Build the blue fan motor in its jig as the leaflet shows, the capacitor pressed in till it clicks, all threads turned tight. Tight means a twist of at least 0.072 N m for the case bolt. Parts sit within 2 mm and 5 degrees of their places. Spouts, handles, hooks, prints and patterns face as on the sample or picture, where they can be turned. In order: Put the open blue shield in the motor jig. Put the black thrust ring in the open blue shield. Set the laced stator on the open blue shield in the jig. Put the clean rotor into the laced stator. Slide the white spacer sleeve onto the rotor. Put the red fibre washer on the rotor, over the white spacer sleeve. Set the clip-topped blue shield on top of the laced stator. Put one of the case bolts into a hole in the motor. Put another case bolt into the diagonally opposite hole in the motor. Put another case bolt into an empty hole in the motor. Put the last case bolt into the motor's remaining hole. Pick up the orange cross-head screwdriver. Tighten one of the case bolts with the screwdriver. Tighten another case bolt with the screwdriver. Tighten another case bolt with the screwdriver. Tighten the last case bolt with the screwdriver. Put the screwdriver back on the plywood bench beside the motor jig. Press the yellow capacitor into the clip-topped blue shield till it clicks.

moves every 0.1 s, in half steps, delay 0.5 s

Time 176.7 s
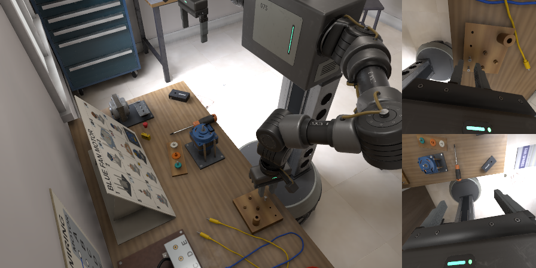C547 R489633489500600500446500584110e484542552 L543710381500600500405500470025e585610349

L500504500
hold
L500500500500500500482
hold
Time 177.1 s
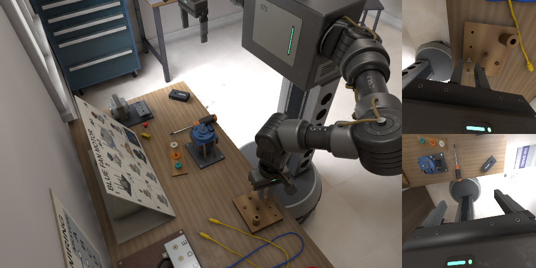C547 R489633489500600500446500584110e485542553 L543715381500600500405500470025e585616349

hold
hold
hold
hold
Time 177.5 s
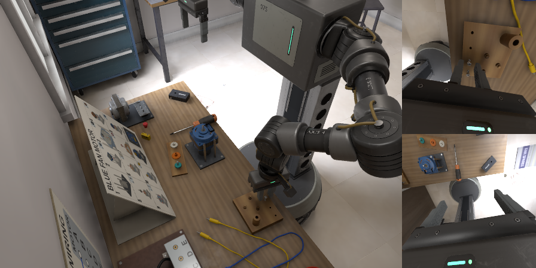C547 R489633489500600500446500584110e485542553 L543716381500600500405500470024e585616349

R491510501500508500500e478508495 L500480500
R481520500500516500500e461520491 L500456500500502500500
R468534501500526500500e458528489 L498430501500506500500
R459544502500534500500 L501414502500510500500
R456548502500538500500 L500398500500512500500
